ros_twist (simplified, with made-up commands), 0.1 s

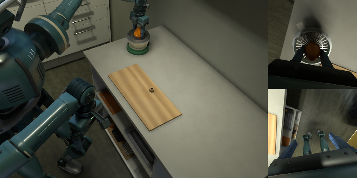R 414 -42 243, 0 0 -100, 0 -100 0, 110. L 230 726 118, 1 0 -100, 94 -34 1, 51. Base. Camera 722 -364 933, -29 61 -74, 89 45 2

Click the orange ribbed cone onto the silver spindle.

right_twist: {linear: {x: 0.000, y: 0.000, z: 0.000}, angular: {x: 0.00, y: 0.00, z: 0.00}}
right_gripper: {position: 0.110}
left_twist: {linear: {x: -0.004, y: -0.001, z: -0.021}, angular: {x: 0.00, y: 0.00, z: 0.00}}
left_gripper: {position: 0.040}
cmd_vel: {linear: {x: 0.000, y: 0.000}, angular: {z: 0.00}}
